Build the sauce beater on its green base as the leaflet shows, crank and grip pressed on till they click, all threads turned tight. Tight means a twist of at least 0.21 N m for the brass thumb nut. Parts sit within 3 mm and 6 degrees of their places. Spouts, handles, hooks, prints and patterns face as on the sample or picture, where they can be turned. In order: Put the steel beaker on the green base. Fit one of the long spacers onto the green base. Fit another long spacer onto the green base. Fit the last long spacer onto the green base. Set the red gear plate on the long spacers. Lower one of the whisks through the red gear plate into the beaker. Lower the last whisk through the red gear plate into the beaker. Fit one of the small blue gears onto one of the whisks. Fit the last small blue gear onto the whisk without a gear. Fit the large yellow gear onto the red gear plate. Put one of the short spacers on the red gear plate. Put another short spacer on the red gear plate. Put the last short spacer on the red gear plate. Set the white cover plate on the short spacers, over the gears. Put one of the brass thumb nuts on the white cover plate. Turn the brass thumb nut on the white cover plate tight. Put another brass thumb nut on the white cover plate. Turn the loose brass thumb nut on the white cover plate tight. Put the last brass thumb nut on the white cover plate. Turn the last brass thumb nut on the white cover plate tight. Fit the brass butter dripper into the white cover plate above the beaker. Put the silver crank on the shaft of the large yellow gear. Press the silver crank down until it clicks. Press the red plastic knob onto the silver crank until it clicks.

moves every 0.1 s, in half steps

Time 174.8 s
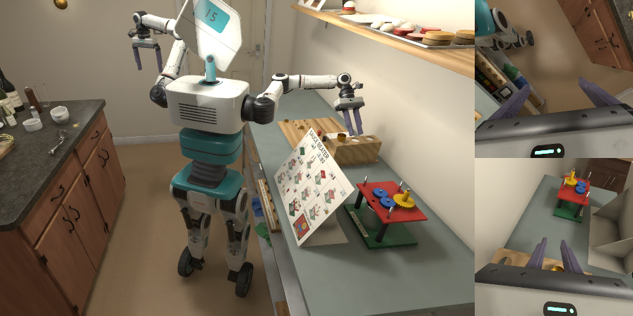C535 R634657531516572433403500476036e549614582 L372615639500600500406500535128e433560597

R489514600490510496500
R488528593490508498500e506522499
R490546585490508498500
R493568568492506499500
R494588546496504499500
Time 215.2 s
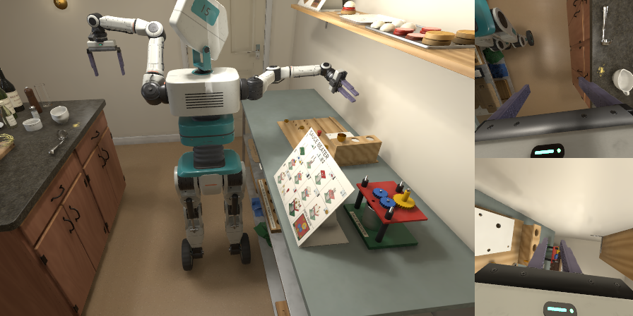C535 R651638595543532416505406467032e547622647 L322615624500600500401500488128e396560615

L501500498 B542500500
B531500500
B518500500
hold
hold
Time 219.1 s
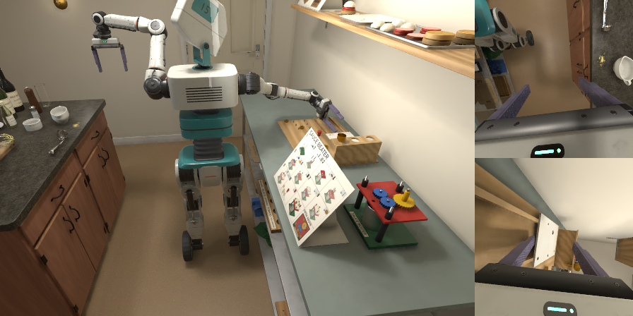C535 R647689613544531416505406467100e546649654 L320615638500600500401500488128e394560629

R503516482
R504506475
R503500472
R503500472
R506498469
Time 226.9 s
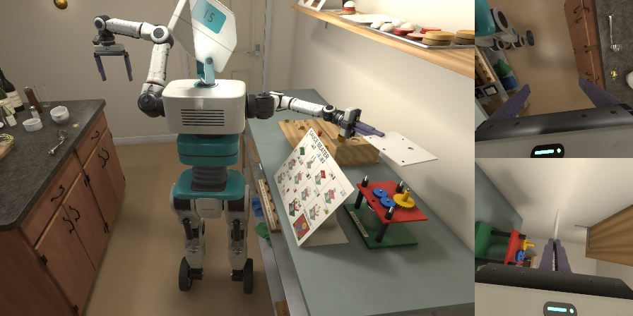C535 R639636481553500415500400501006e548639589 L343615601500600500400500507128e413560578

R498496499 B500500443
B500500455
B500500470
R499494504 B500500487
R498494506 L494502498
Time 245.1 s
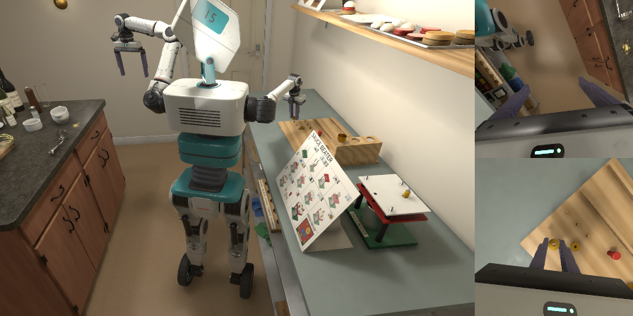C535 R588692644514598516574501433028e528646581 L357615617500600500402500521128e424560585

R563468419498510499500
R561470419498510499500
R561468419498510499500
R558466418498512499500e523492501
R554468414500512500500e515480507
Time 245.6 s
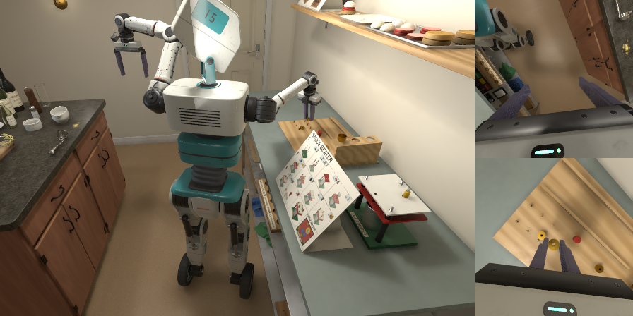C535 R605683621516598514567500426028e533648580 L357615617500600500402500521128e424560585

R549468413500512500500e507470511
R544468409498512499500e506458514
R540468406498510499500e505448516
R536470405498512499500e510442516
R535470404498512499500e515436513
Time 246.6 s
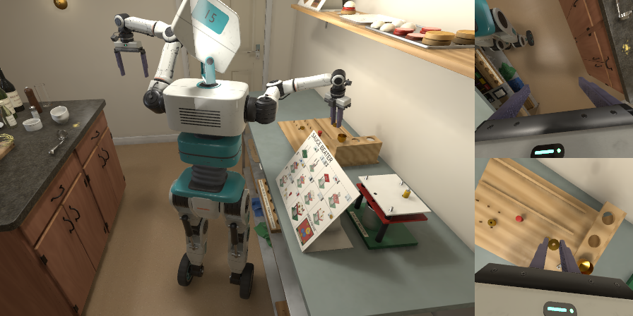C535 R626666569518598511549501413028e545621584 L357615617500600500402500521128e424560585

R529472402498512499500e552460483
R524478398500512500500e557478478
R518480397500512500500e552468476
R510484396498512499500e548458473
R502490396498514499500e546472473
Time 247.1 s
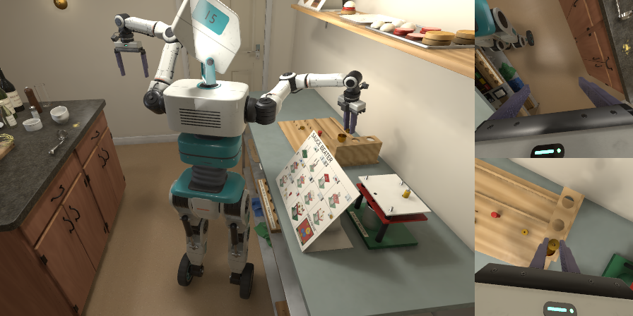C535 R632660540519598509539501408028e560611578 L357615617500600500402500521128e423561585

R498492394498514499500
R498494394500512500500
R496494394500512500500
R491496394498512499500
R487496395498512499500
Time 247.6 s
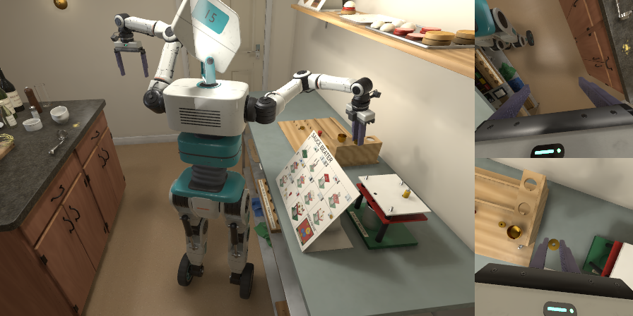C535 R630659511520598506527500404028e574606567 L357615617500600500402500521128e424560585

R481494395500512500500
R476494396500512500500
R474494397497512501500
R469494398497512501500e546498435
R469494400500512500500e543498430
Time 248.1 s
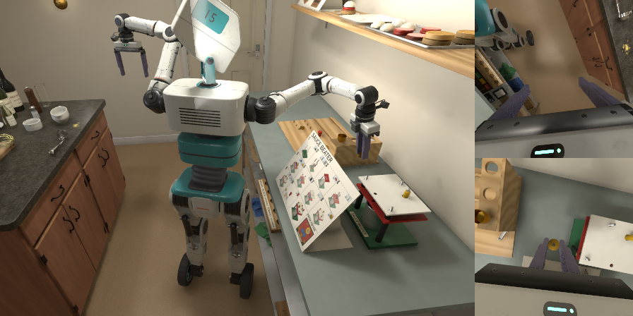C535 R624657485520598504517500401028e588603550 L357615617500600500402500521128e424560585

R468496402500512500500e540500427
R469496406498510499500e531488428
R471496413498510499500e522476431
R479500439e514486450
R489504467498504499500
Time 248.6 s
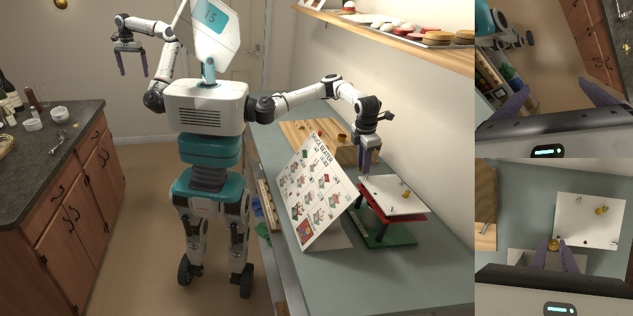C535 R616656458521598502507501400028e596600531 L357615617500600500402500521128e424560585

R495504488
R499502497
hold
hold
R515502499
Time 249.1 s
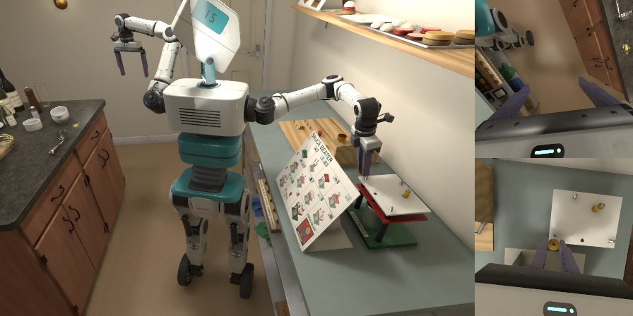C535 R615657456521598501506500400028e597600530 L357615617500600500402500521128e424560585

R530506497
R528512498
R517516499
R509516499
R503514499500500500500
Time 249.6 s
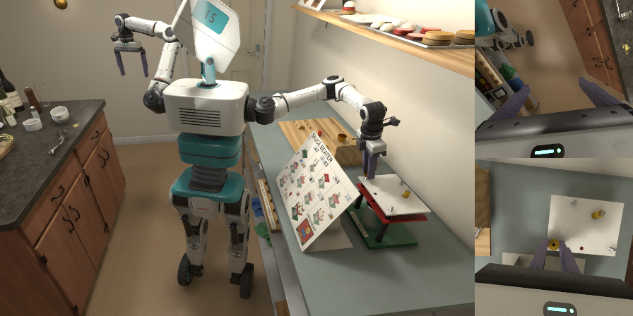C535 R621661456521598501506500400028e597600529 L357615617500600500402500521128e424560585

R500512500
R500508500
R500504500
hold
hold
R501502498500500500512
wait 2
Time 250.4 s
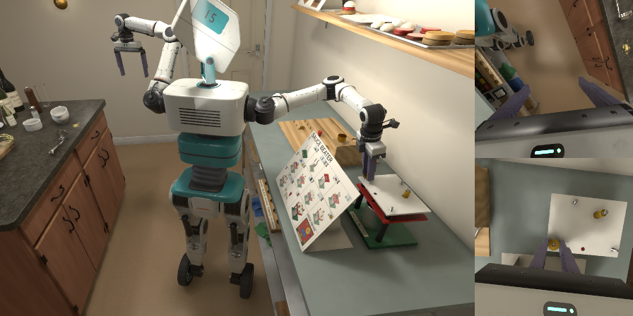C535 R621662456521598502506500400028e597601529 L357615617500600500402500521128e424560585

hold
R500500500
hold
hold
hold
hold
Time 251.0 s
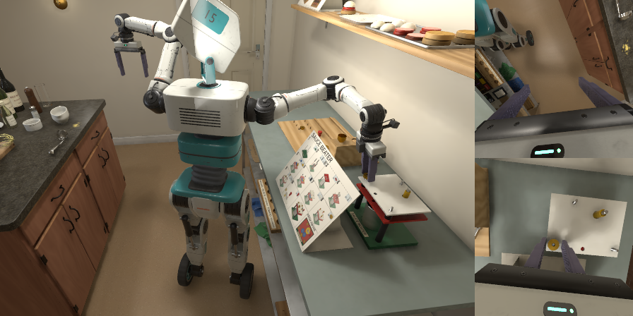C535 R621662456521598501506500400040e597601529 L357615617500600500402500521128e424560585

R500500500499498502500
R500500500500494506500
R497502501498490512500
R497502501498486518500
R497502501498484520500
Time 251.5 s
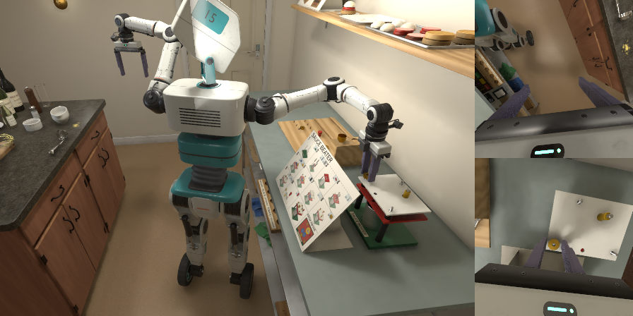C535 R620662456510600502515500401040e597602528 L357615617500600500402500521128e424560585

R498504499496484518500
R498504499498488514500
R498502499497494510500
R500500500499498504500
hold
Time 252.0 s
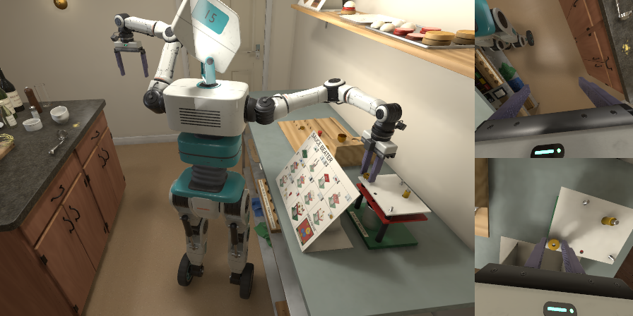C535 R620663456500600500522500403040e598603527 L357615617500600500402500521128e424560585

R500500500
hold
R500500500500492500497
R500500500500454500500
R500500500500414500500
R500500500500396500500
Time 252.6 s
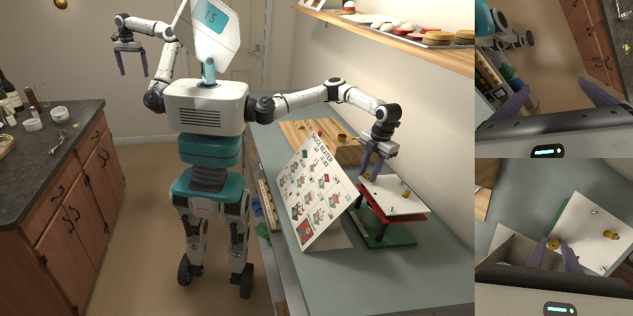C535 R620663456500600500554500416037e598602527 L357615617500600500402500521128e424560585

R500500500500392500500e497492501
R500500500500392500500
R500500500500400500500
R500500500500438500500
R500500500
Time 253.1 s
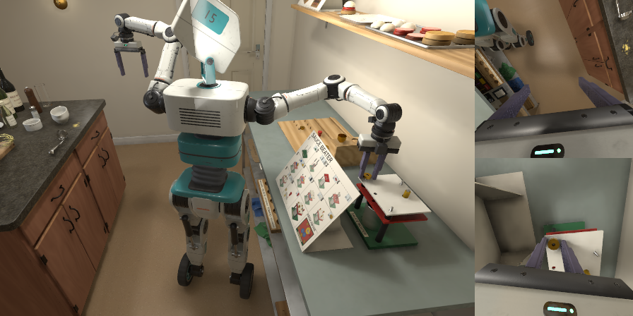C535 R620663456500600500599500488037e597599527 L357615617500600500402500521128e424560585

hold
hold
R500500500500500500463
hold
hold
hold
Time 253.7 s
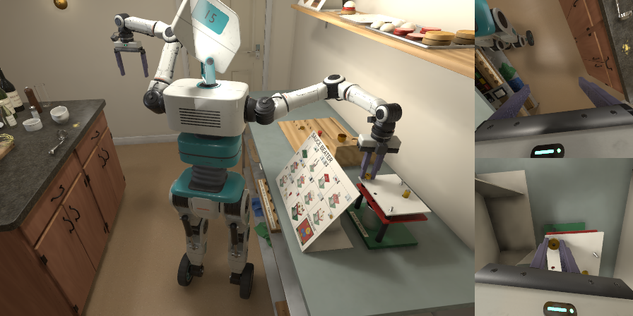C535 R620663456500600500599500489027e597599527 L357615617500600500402500521128e424560585

hold
hold
R502500501501524498500
R502500501500568500500e504514501
R502500501500600500500
R502500501500608500500
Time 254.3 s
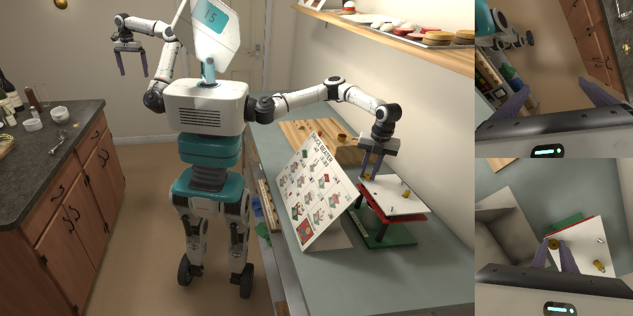C535 R620663456500600500585500447027e598601527 L357615617500600500402500521128e424560585

R502500501500608500500
R502500501500608500500
R502500501500608500500
R502500501500608500500
R502500501500608500500
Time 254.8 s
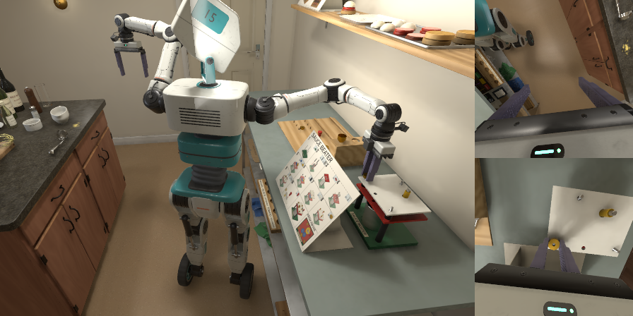C535 R620663456500600500498500400027e598603527 L357615617500600500402500521128e424560585

R502500501500608500500e503514499
R502500501500608500500
R502500501500610500500
R502500501502610501500
R502500501502608501500
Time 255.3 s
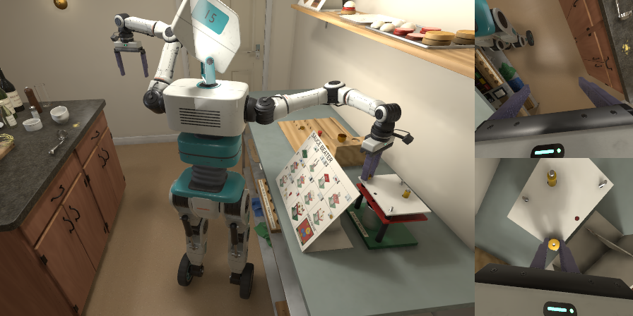C535 R620663456500600500413500451027e598605527 L357615617500600500402500521128e424560585

R502500501500608500500
R502500501500608500500
R502500501500608500500
R502500501500608500500e503514497
R502500501502608501500
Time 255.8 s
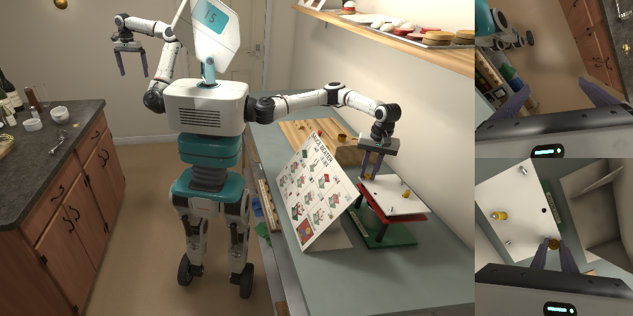C535 R620663456500600500413500550027e599608527 L357615617500600500402500521128e424560585

R500500500502608501500
R500500500502608501500
R502500501502610501500
R502500501502610501500
R502500501502608501500
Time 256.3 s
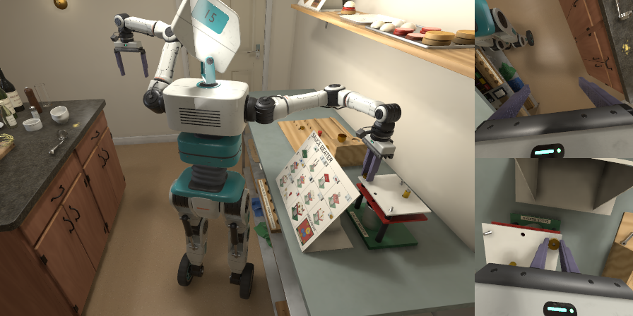C535 R620663456500600500500500600027e599609527 L357615617500600500402500521128e424560585

R500500500502608501500
R500500500502608501500
R502500501502596501500
R502500501502572501500e501506496
R502500501502544501500
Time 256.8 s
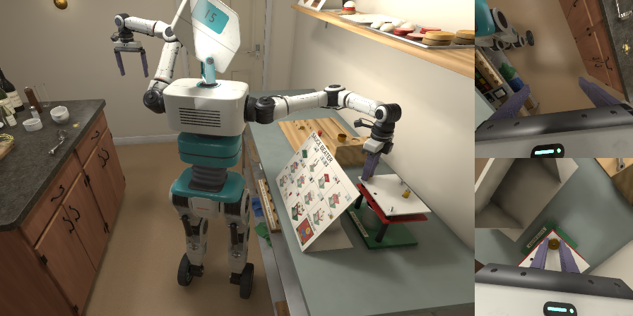C535 R620663456500600500579500562027e599610527 L357615617500600500402500521128e424560585

R502500501500518500500
hold
hold
R502500501500500500510
hold
hold
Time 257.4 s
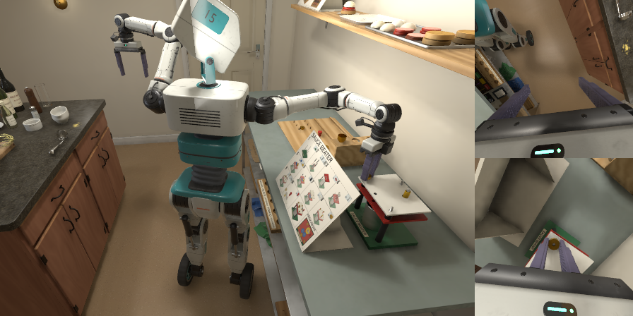C535 R620663456500600500584500555027e599610527 L357615617500600500402500521128e424560585

hold
hold
hold
R498500499500476500500
R498500499501434498500
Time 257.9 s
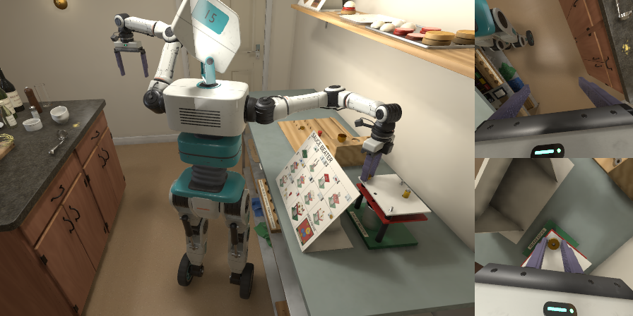C535 R620663456500600500575500566037e599610527 L357615617500600500402500521128e424560585

R500500500501406498500
R500500500500396500500
R500500500500396500500e500502500
R500500500500396500500
R500500500498396499500
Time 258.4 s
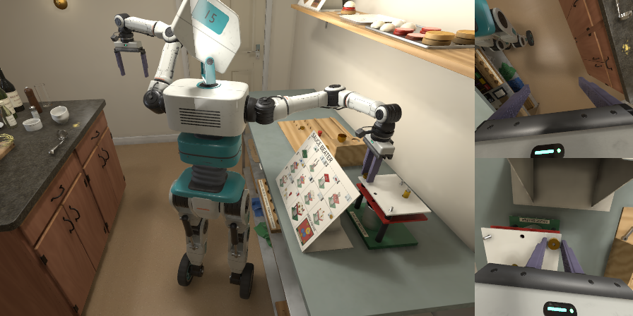C535 R620663456500600500486500599037e599609527 L357615617500600500402500521128e424560585

R500500500498396499500
R500500500500396500500
R500500500500396500500
R500500500500396500500
R500500500500396500500e500500500
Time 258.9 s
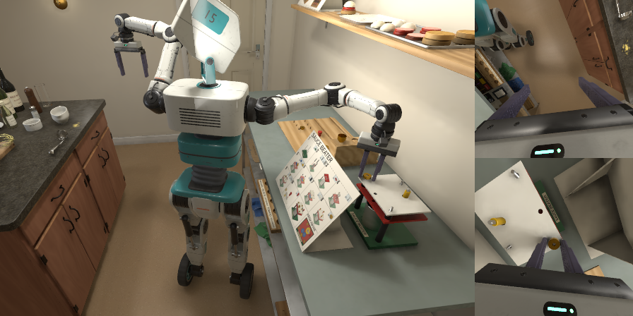C535 R620663456500600500409500542037e599607527 L357615617500600500402500521128e424560585

R500500500500396500500
R500500500500398500500
R500500500501398498500
R500500500501396498500
R500500500498396499500
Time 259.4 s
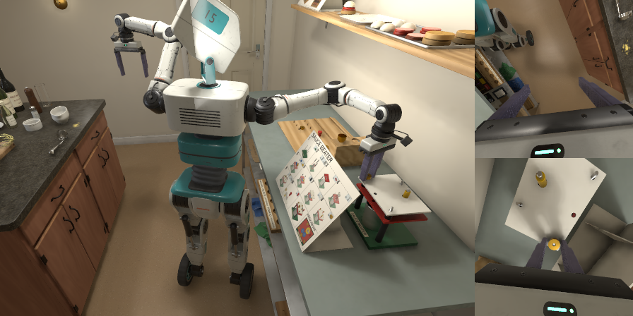C535 R620663456500600500415500447037e598605527 L357615617500600500402500521128e424560585

R500500500498396499500e499498502
R500500500500396500500
R500500500500396500500
R500500500501396498500
R500500500500396500500
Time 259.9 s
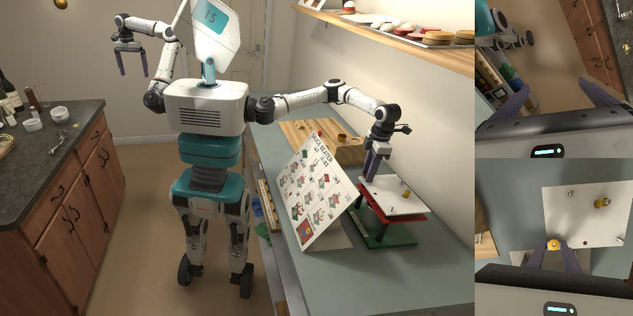C535 R620664456500600500499500400037e598603528 L357615617500600500402500521128e424560585

R500500500500396500500e501498498
R500500500500396500500
R500500500500398500500
R500500500500398500500
R500500500500396500500
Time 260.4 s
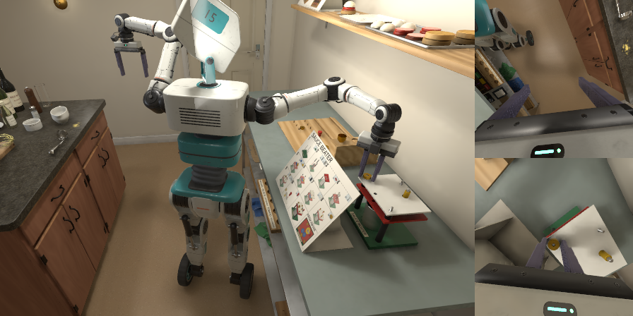C535 R620664456500600500583500444037e598601528 L357615617500600500402500521128e424560585

R500500500500396500500
R500500500500420500500
R500500500500462500500
hold
hold
R500498500500500500463
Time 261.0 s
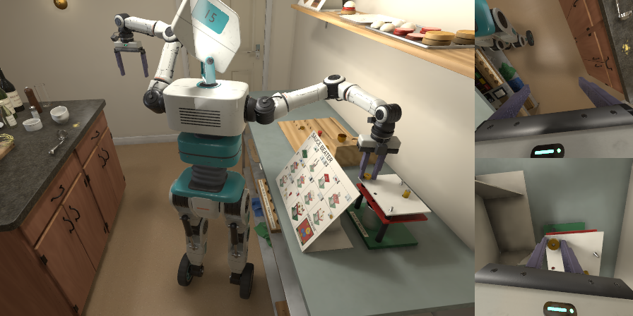C535 R620664456500600500599500488037e597599528 L357615617500600500402500521128e424560585

hold
hold
hold
hold
hold
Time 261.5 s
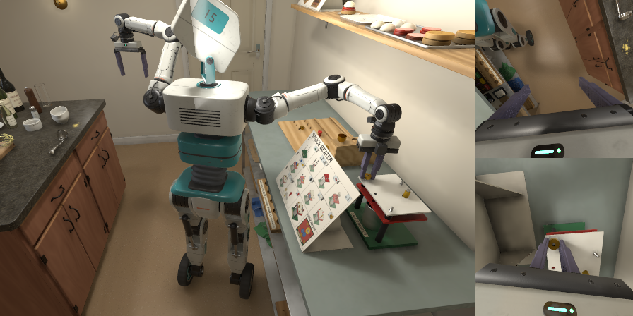C535 R620663456500600500599500488027e597599528 L357615617500600500402500521128e424560585

R500500500500508500500
R500500500500546500500
R500500500500588500500e504518499
R500502500500606500500
R500502500500608500500
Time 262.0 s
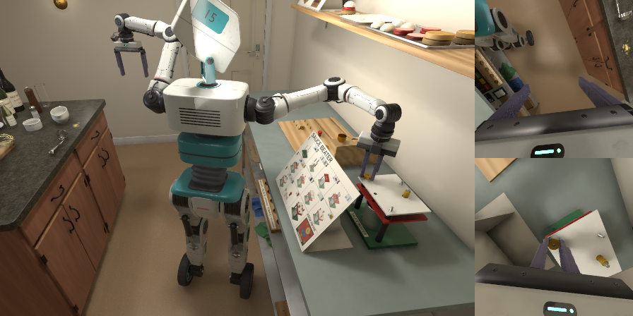C535 R620663456500600500578500437027e598602528 L357615617500600500402500521128e424560585

R500502500500608500500
R500502500500608500500
R500502500500608500500
R500502500502608501500
R500502500502608501500
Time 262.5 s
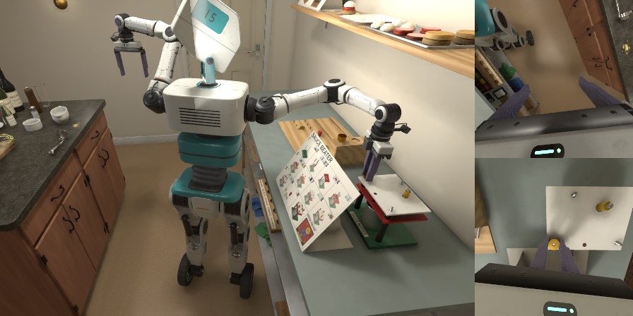C535 R620663456500600500486500401027e598603528 L357615617500600500402500521128e424560585

R500502500500608500500
R500502500500608500500e503514499
R500502500502608501500
R500502500502610501500
R500502500502608501500
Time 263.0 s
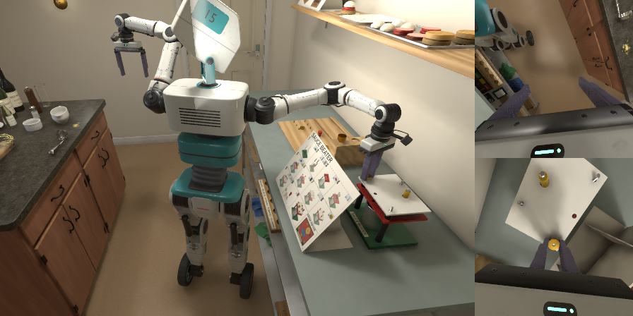C535 R620663456500600500408500462027e598606527 L357615617500600500402500521128e424560585

R502502501502608501500
R502502501502608501500
R502502501500608500500
R502502501500608500500
R502502501502608501500e504514495
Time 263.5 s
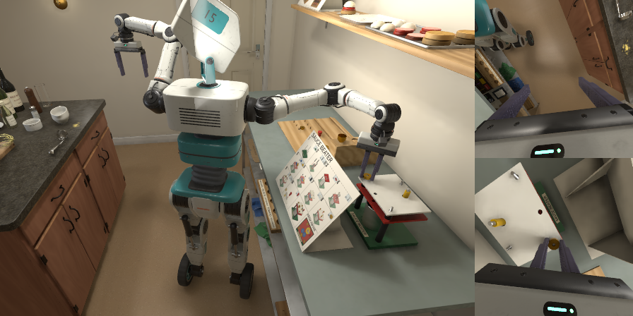C535 R620663456500600500420500560027e599607527 L357615617500600500402500521128e424560585

R502502501502608501500
R502502501502608501500
R502502501502608501500
R502502501502610501500
R502502501502610501500
